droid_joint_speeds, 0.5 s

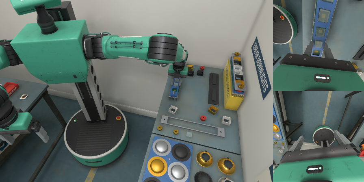R joints 109 11 -90 82 -72 96 -108, 577 39 1115, 0 0 -100, 0 -100 0, 110. L joints 118 39 103 120 -94 -53 4, 78 664 849, 1 1 -100, 34 94 1, 38. Torso joints 585. Base. Camera 880 430 1633, -69 -2 -72, 3 100 -6

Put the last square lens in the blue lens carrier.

[0.00, 0.00, 0.00, 0.00, 0.00, 0.00, 0.00, 0.00, -0.03, -0.40, -0.04, -0.01, -0.20, -0.15, 0.48, 0.63, 0.000, 0.000, 0.000, 0.000]
